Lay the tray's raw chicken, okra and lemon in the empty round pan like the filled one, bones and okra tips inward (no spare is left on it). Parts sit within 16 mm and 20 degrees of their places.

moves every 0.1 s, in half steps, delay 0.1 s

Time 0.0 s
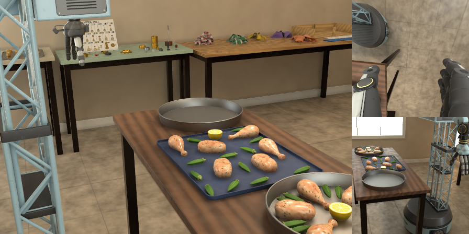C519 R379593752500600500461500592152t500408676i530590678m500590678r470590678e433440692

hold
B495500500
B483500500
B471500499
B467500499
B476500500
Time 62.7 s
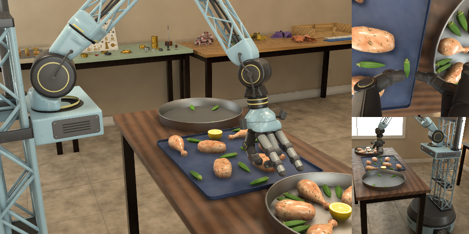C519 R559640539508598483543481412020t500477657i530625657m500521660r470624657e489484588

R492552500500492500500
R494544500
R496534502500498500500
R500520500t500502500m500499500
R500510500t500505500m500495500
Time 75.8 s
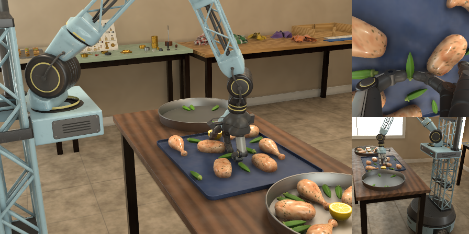C519 R542653588495598518470481593012t500481657i530616664m500515660r470617663e490484563

Ri500496503r500496503
R500498500r500498501
R500492500
R500482500r500499500e488488512
R500470502500498500500e480480514
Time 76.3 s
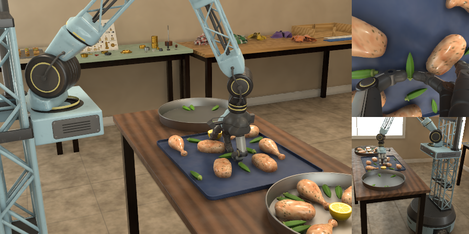C519 R542652588495598518470481593011t500481658i530612667m500515660r470612667e490484563

R500448512e468468515
R501432526500496500500e458460519
R503434556500494500500
R504452586500492502500
R507474606500490502500
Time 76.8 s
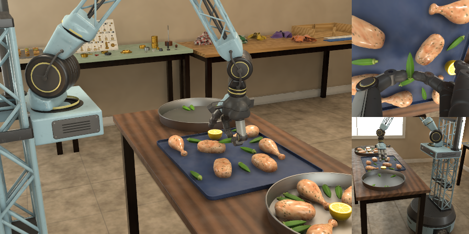C519 R542639594494598518467481593011t500481658i530611667m500515660r470611667e481476568

R505490612500490500500
R505498612500492500500
R505500612502492500500
R505502610502492500500
R505500610502492500500
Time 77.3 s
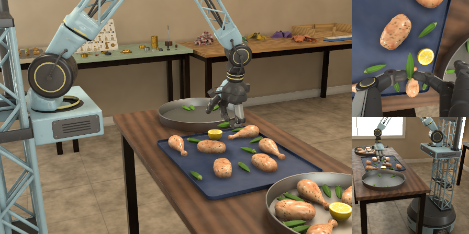C519 R544635623492598518460481590011t500481658i530611667m500515660r470611667e482477583

R507500612502492500500e509520560
R505500612502490500500
R505500612502490500500
R505498610502492500500
R507500610502492500500
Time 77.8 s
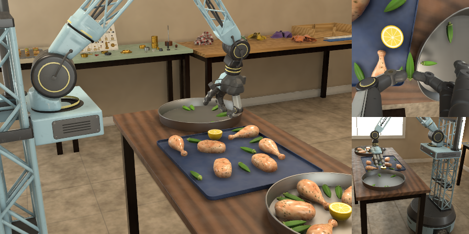C519 R545635650490598518453480586011t500481658i530611667m500515660r470611667e485483598

R505500612502492500500
R505500612502492500500
R505500610502492500500e506536564
R507500610502490500500
R505500612502490500500
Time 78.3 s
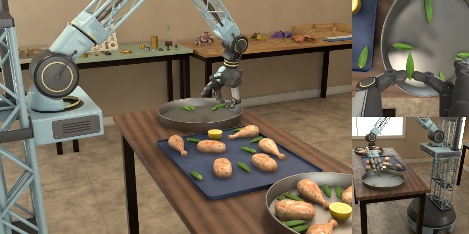C519 R546635680488598518447479582011t500481658i530611667m500515660r470611667e488491614

R505502610502492500500
R505504610502492500500
R505512606502492500500
R504520596502492498500
R504526572502492498500
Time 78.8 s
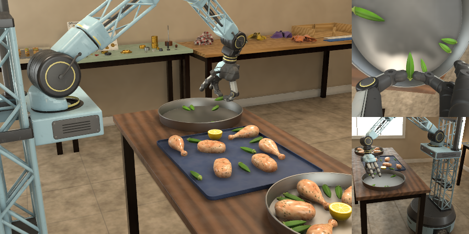C519 R547636710486598517441478577011t500481658i530611667m500515660r470611667e490505630

R503526548502492500500
R503518522
hold
hold
hold
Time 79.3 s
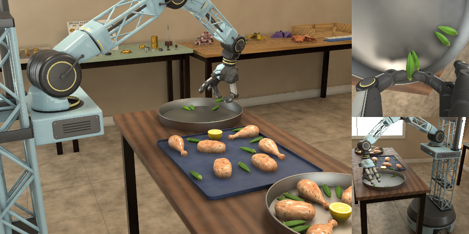C519 R548642724485597517436477574011t500481658i530611667m500515660r470611667e492515638

R502518498
R502536496500502500500
R502546496
R502542498m500498499
R502528498t500501500m500499500
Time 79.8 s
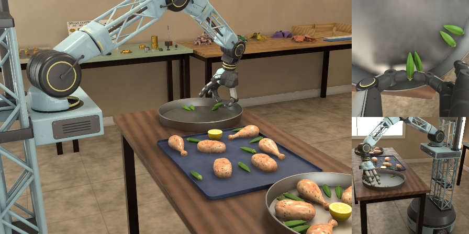C519 R548648723485597517437477574011t500481658i530611667m500515660r470611667e493518638

R500516498t500499500m500501500
R500506500
R500502500t500498500m500501500
Rt500497500i500502498m500503500r500503498
Rt500496500i500508494m500505500r500508495
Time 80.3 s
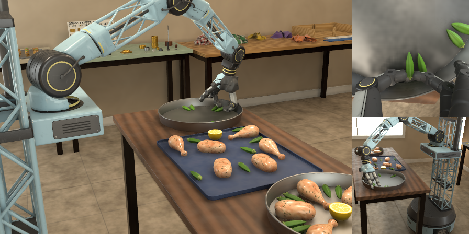C519 R548652723485597517437477574013t500480658i530611667m500516660r470611667e494521639

Rt500498500i500510492r500510493
Ri500509493r500509493
Ri500507495r500506495
Rr500504496
Ri500503498r500503498
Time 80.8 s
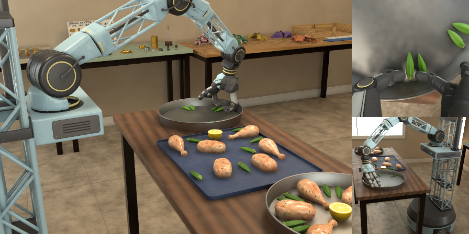C519 R548652723485597517437477574020t500477658i530621660m500521660r470621660e494521639

hold
R500496500
R500486500
R500472500
R500448498e484468496
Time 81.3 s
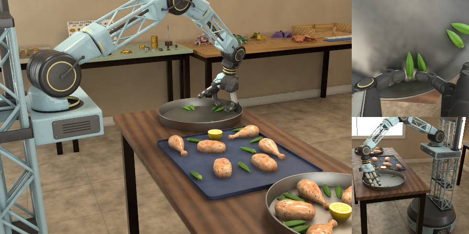C519 R548652723485597517437477574020t500477658i530625657m500521660r470625657e494520639

R498426498
R498416500
R500426500500500500500
R500456500
R500484500
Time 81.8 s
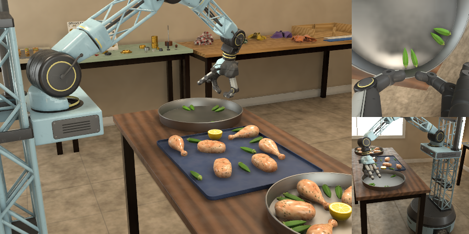C519 R548635723486597518437477574020t500477658i530625657m500521660r470624657e489510636

R500500500
hold
Rt500499501m500501500
Rt500492509i500495504m500508507r500496504
Rt500473518i500485511m500529518r500485511
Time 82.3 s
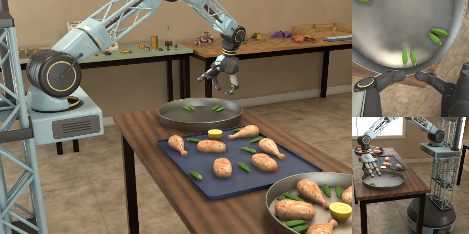C519 R548632723485597517437477574021t500477658i530625657m500521660r470624657e489509636

Rt500447520i500474517m500547519r500478515
Rt500444512i500478513m500555511r500472516
Rt500453502i500487507r500478512
Rt500474497i500497501r500486507
Rt500486497i500503498m500511499r500494503
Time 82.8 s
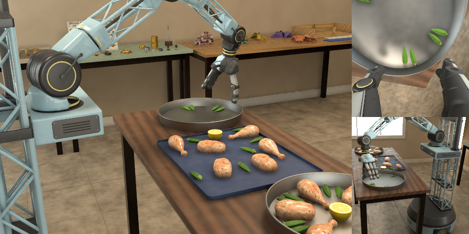C519 R548632723485597517437477574134t500421679i530592679m500578680r470596675e489509636

Ri500503498m500508499
R500500498500502500500t500499499i500500497m500500499r500498500
R502500486498504498500t500505499i500497497m500493499r500494500
R505500468496506496500t500509499i500493497m500489499r500491500
R509498448496508496500t500510499i500493497m500490499r500490500
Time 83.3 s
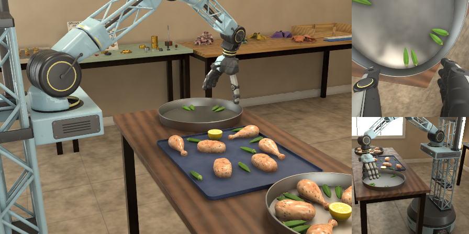C519 R548632722486598517438478575152t500410677i530586681m500585679r470588678e489508635

R514498434496510498500t500510500i500492499m500490500r500490500
R516500418496510498500t500509500i500491500m500490500r500490500
R518502408496510496500t500508500i500490500m500489500r500489500
R518500404496508496500t500506500i500489500m500489500r500489500
R518500404494508498500t500506499i500489500m500488500r500489500
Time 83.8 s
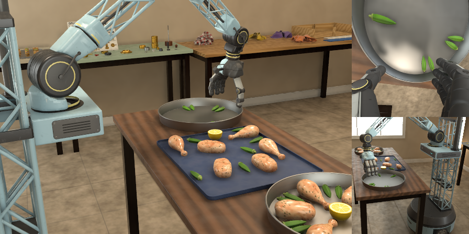C519 R552632701491599514445483582119t500425677i530571678m500567678r470571678e488500627

R518502406494508498500t500507499i500489500m500488500r500489500e495472468
R518502406494508498500t500508499i500488500m500488500r500489500e493474470
R520502404494510498500t500509500i500488500m500488500r500489500
R520502402494510498500t500509500i500488500m500488500r500489500
R520504404494508498500t500510500i500489500m500489500r500489500
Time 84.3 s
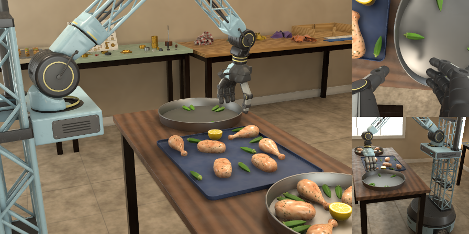C519 R558633675494599510451488587092t500434676i530554678m500550678r470554678e487492617

R518504406494508496500t500510500i500489500m500495500r500488500
R518506404494510498500t500511500i500495500m500496500r500495500
R518506406494510498500t500511500i500495500r500495500
R518508410496508498500t500510500i500496500r500497500
R514510420494508498500t500510500
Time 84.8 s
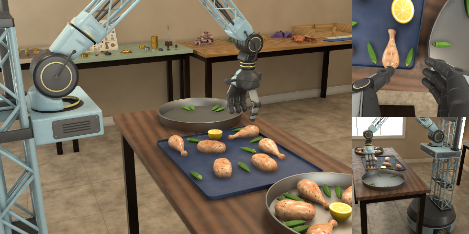C519 R563634650497600506458493591070t500448676i530543678m500542678r470543678e487488607

R512508436494508498500t500502500m500497500r500497500
R509508456494508498500t500501500m500499500r500499500e498498502
R505504476496506498500t500502500e496500508
Ri500499500m500499500r500499500
R500500500t500505499i500497499m500498499r500498499
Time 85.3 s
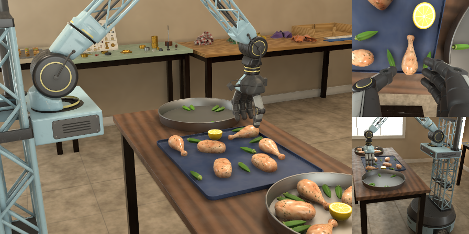C519 R565636637499600503464497593063t500453676i530541678m500540678r470540679e488487604

Rt500502500i500500499m500501500r500500499
R498504500t500502500i500501500m500501500r500501500
R498518500
R498534500
R498542500
R498538500
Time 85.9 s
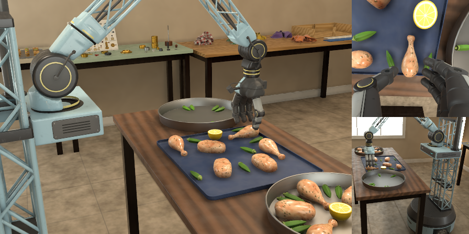C519 R565640637499600502464497593060t500457676i530541678m500540678r470541678e489489604

R498528500
R500518500t500502500i500498500m500498500r500498500
R500510500t500505500i500495500m500495500r500494500
Rt500508500i500491500m500492500r500491500
R500502500i500494500m500495500r500494500
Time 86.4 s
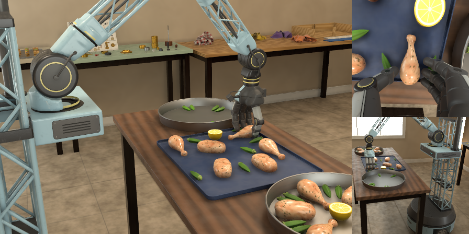C519 R565647637499600503464497593057t500458676i530539678m500539678r470539678e492493605

Rt500504500i500498500m500499500r500498500
Rt500506498i500499499m500498499r500499499
Rt500510498i500497499m500495499r500497499
Rm500494499
Rt500510498i500495499m500491499r500495499
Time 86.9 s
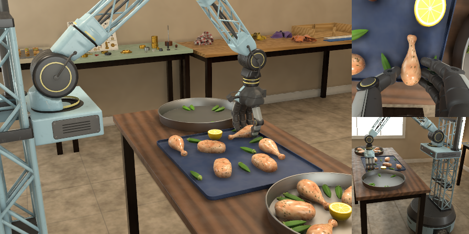C519 R565647637499600503464497593048t500465675i530533677m500536678r470533678e492493605

Rt500510498i500495499m500489498r500494499
Rm500488498
hold
Rt500510498i500498500m500488498r500495499
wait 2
R500484500
